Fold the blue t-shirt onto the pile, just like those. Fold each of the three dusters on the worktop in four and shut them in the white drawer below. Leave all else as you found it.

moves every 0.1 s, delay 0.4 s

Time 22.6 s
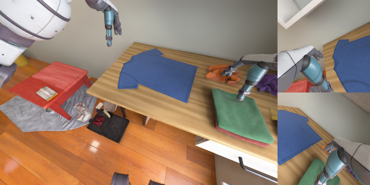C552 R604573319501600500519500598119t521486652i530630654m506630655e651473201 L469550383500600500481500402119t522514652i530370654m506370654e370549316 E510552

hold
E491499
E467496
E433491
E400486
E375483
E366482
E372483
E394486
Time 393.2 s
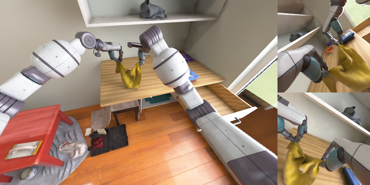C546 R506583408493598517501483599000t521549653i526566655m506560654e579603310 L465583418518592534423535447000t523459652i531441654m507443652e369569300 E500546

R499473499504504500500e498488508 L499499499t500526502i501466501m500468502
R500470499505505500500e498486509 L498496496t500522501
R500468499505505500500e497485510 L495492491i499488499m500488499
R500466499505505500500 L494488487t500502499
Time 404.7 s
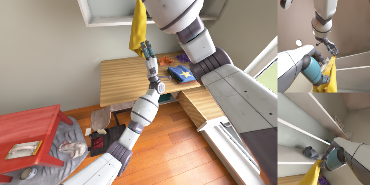C546 R508491406514575565535435568000t522549653i526565655m506559654e569549331 L513552392474451583527579555044t521474653i529409654m506410654e474639273 E500546

L495498513e490493515
L495498513e490494514
L496498511e490493513
L496497510e490494512
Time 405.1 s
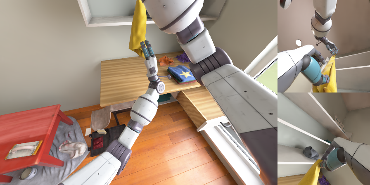C546 R508491406514575565535435568000t522549653i526565655m506559654e570549331 L512552393474451583527579555044t521474653i529409654m506410654e472638275 E500546

L495496509e490494512
L495498506e489496509
L495496504e489496508
L493496501e487497506
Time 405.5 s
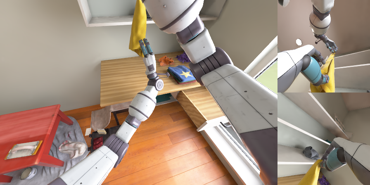C546 R508491406514575565535435568000t522549653i526565655m506559654e570549331 L510551398473451583528579555044t521474653i529409654m506410654e468635281 E500546

L490497500e485498505
L490497499e484499504
L491498499e485499504
L495498499e491500503
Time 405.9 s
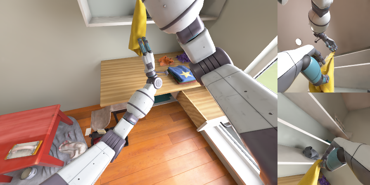C546 R508491406514575565535435568000t522549653i526565655m506559654e570549331 L509549401473451583528579555044t521474653i529409654m506410654e464633285 E500546

hold
L500500500
hold
hold
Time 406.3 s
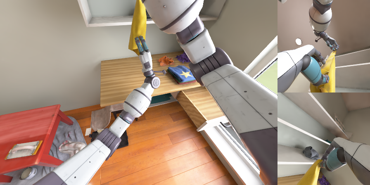C546 R508491406514575565535435568000t522549653i526565655m506559654e570549331 L505549401473451583528579555044t521474653i529409654m506410654e458632287 E500546

hold
hold
hold
hold
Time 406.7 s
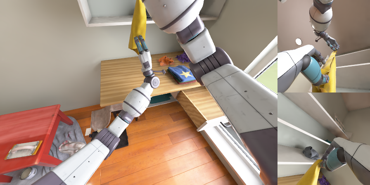C546 R508491406514575565535435568000t522549653i526565655m506559654e569549331 L504548401473451583528579555044t521474653i529409654m506410654e457632287 E500546

hold
hold
hold
hold
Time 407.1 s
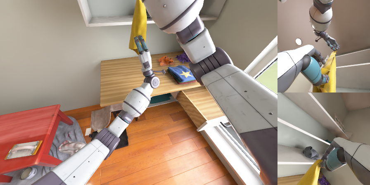C546 R508491406514575565535435568000t522549653i526565655m506559654e570549331 L504548401473451583528579555044t521474653i529409654m506410654e457632287 E500546

Lt500498500i500502500m500502500
Lt500495500i500504500m500505500e496498503
Li500504500m500505500
Lt500496500i500504500m500505500e495497503
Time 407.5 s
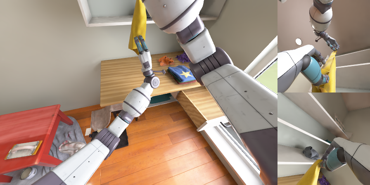C546 R508491406514575565535435568000t522549653i526565655m506559654e570549331 L504548401473451583528579555044t521474653i529409654m506410654e457632287 E500546

Lt500497500i500504500m500505500
Lt500497500i500504500m500505500
Lt500497500i501504500m500505500
Lt500496500i501504500m500505500
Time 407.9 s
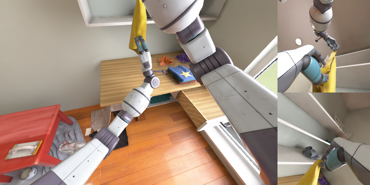C546 R508491406514575565535435568000t522549653i526565655m506559654e570549331 L504548401473451583528579555037t522470653i529413654m506414654e456632288 E500546

Li500504500m500505500
Lt500496500i500504500m500505500
Lt499496500i500504500m500505500
Lt499496500i500505500m500505500
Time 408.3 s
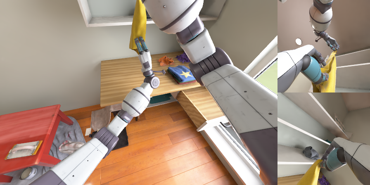C546 R508491406514575565535435568000t522549653i526565655m506559654e570549331 L504548401473451583528579555028t522467653i530418654m506420654e455632288 E500546

Lt500496500i500505500m500505500
Lt500496500i500505500m500505500
Lt500495500i500505500m500505500
Lt500495500i500505500m500505500
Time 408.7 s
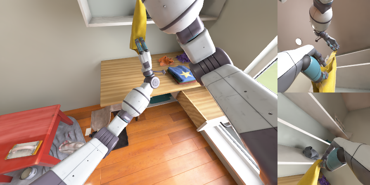C546 R508491406514575565535435568000t522549653i526565655m506559654e570549331 L504548401473451583528579555017t522462653i530423654m506426655e455632288 E500546

Lt500495500i500505500m500505500
Lt500495500i500506500m500505500
Lt500495500i500506500
Lt500494500i500507499
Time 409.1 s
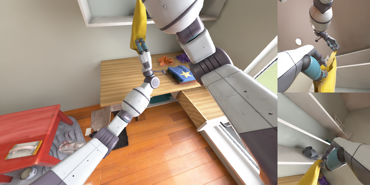C546 R508491406514575565535435568000t522549653i526565655m506559654e570549331 L504548401473451583528579555006t521457653i530429655m506433655e455632288 E500546

Lt500495499i500505499m500503499
Lt502482494i499513495m500506496
Lt503471489i498519492m501510494
Lt504465486i498523490m501512494
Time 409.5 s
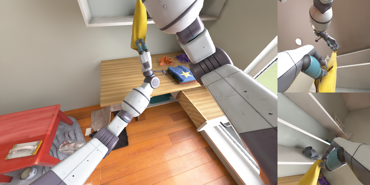C546 R508491406514575565535435568000t522549653i526565655m506559654e570549331 L504548401473451583528579555000t521454654i530433656m506437655e455632288 E500546

hold
L499500501e496498503
Le493497505
L499500501
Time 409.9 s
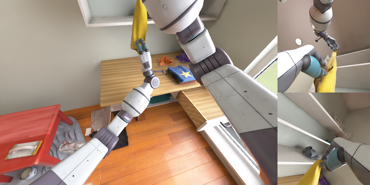C546 R508491406514575565535435568000t522549653i526565655m506559654e570549331 L504548401473451583528579555000t520453654i529435655m506438655e455632288 E500546

L499500501
L499499501
L499500501
L499500501
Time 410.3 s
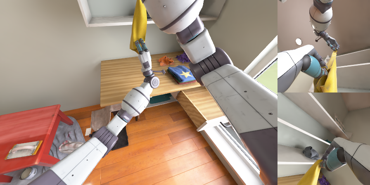C546 R508491406514575565535435568000t522549653i526565655m506559654e570549331 L504548401473451583528579555000t521453654i530435656m505439655e454631289 E500546

hold
L499500501
hold
L499500500
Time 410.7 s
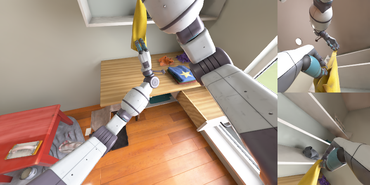C546 R508491406514575565535435568000t522549653i526565655m506559654e570549331 L503548402473451583528579555000t521453654i530435656m505440655e453631290 E500546

hold
hold
hold
hold
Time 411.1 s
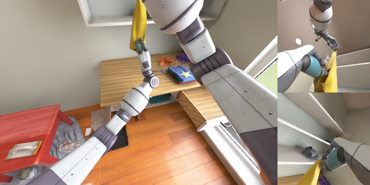C546 R508491406514575565535435568000t522549653i526565655m506559654e570549331 L503548402473451583528579555000t521453654i530435656m505440655e453630290 E500546

hold
hold
hold
hold
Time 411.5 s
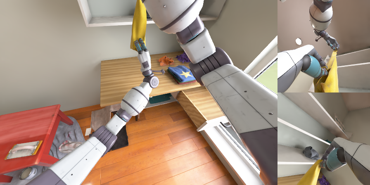C546 R508491406514575565535435568000t522549653i526565655m506559654e570549331 L503548402473451583528579555000t521453654i530435656m505440655e453631290 E500546

hold
hold
hold
hold
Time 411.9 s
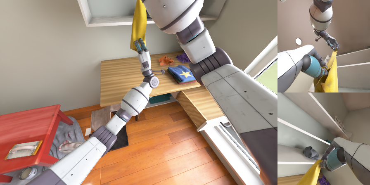C546 R508491406514575565535435568000t522549653i526565655m506559654e570549331 L503548402473451583528579555000t521453654i530435656m505440655e453631290 E500546

hold
hold
hold
hold
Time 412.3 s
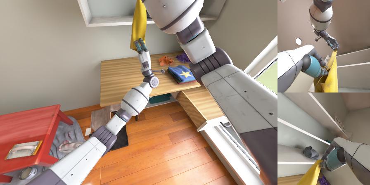C546 R508491406514575565535435568000t522549653i526565655m506559654e570549331 L503548402473451583528579555000t521453654i530435656m505440655e453631290 E500546

hold
hold
hold
hold
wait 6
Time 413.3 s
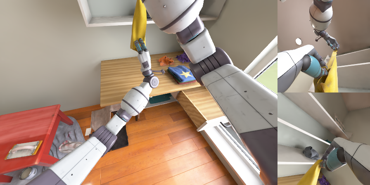C546 R508491406514575565535435568000t522549653i526565655m506559654e570549331 L503548402473451583528579555000t521453654i530435656m505440655e453631290 E500546

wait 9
R498504506499496500500 L501501493497500500500
R495508512499493499500 L502502486494500500500
R495512514499491498500e508508498 L503503482492501500500
R495512513499490498500 L503502483492501500500e499514481
R495513512498488499500 L502502485492501499500e498511484
R495515512498488499500 L502502486492501499500e496509487
